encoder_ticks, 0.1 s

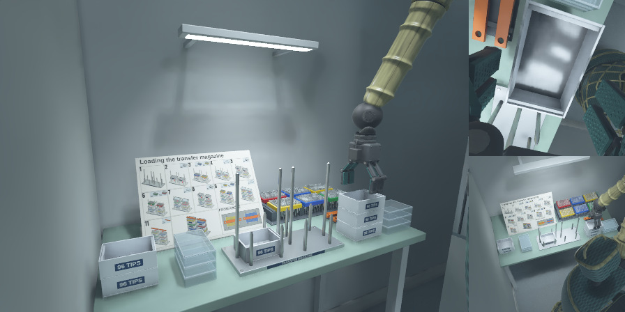R joints 160 36 -26 133 -63 -23 -44, 441 -498 168, 0 0 -100, -91 41 0, 98. Torso joints 765. Base. Camera 216 389 423, 65 -74 -18, -75 -66 0
3869,2457,1752,3562,1335,1783,1546,98,765,0,0,2048

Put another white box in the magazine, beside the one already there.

3817,2447,1755,3557,1312,1830,1572,98,765,0,0,2048
